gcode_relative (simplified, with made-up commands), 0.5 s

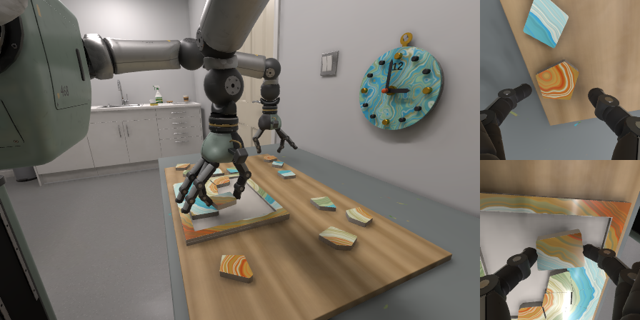R 387 -80 78, -5 0 -100, -99 -14 5, 51, tips 0 -35 145, 23 91 138, 0 33 147, -23 91 138. L 692 263 64, 0 -1 -100, -95 32 0, 65, tips 0 42 145, 23 -102 129, 0 -40 147, -23 -102 129. Base. Camera 268 -501 305, 34 89 -31, 93 -36 -2

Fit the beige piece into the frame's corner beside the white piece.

T1 G91 G1 X-37.5 Y-9.7 Z-15.2 A-0.8 B0.3 C-12.4 S36.1
T2 G91 G1 X5.1 Y3.6 Z-11.9 A0.3 B0.0 C3.0 S65.8
